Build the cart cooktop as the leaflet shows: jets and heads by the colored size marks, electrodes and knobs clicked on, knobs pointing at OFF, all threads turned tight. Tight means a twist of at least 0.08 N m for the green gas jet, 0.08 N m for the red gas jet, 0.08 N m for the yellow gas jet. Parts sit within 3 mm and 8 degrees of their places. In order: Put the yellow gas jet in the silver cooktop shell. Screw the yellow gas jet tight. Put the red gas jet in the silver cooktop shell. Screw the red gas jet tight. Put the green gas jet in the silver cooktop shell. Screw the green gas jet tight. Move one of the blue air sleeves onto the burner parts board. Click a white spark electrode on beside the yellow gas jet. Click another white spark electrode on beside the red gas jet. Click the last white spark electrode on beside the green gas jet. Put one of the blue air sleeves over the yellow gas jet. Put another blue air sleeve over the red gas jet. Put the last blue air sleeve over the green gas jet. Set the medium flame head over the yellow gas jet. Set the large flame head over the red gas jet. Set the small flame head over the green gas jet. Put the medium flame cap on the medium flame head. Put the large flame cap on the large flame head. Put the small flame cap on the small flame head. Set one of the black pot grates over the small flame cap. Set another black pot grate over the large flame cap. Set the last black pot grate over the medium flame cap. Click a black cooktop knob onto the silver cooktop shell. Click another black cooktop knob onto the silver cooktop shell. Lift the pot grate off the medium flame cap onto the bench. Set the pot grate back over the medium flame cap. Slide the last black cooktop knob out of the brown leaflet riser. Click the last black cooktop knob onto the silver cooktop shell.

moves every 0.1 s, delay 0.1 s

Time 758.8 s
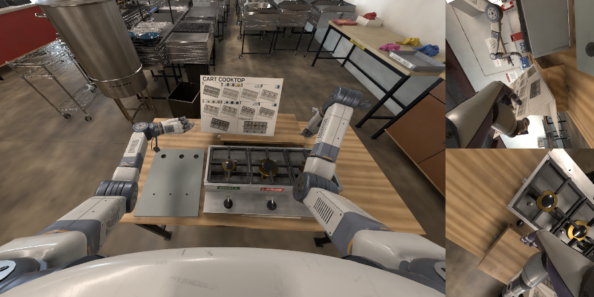C552 R607620384504554584497584446096t515488623i521606624m504607625r488607622l472604602e570611294 L455633397549532581413525543018t515476624i515430625m507457574r490460566l478461560e420612293 E500552

L465470472
L471475476498500500500
L478481482494499499500
L488489490488497499500
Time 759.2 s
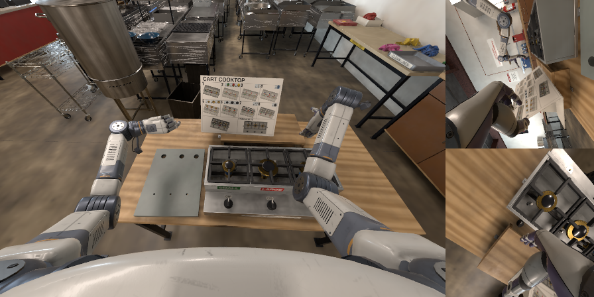C552 R607620384504554584497584446096t515488623i521606624m504607625r488607622l472604602e571611295 L443623388549533581413525542018t515476624i515430625m507457574r490460566l478461560e409615282 E500552

L495494496484495499500
L499498499482494500500
L500498499481494500500
L499497498481493499500e489492500
